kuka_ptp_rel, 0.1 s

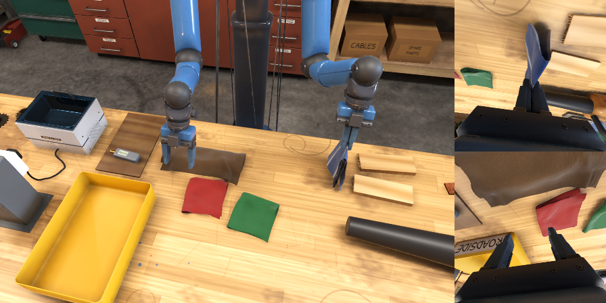R joints -10 20 97 -6 -97 14, 609 -147 995, 34 -4 -94, 10 99 -1, 70. L joints 22 13 117 10 -110 -22, 522 355 1048, 37 -3 -93, 9 100 0, 7. Torso joints 760. Camera 1181 131 1799, -61 -13 -78, -16 99 -4

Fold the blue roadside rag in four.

L: GRIP(7.5)
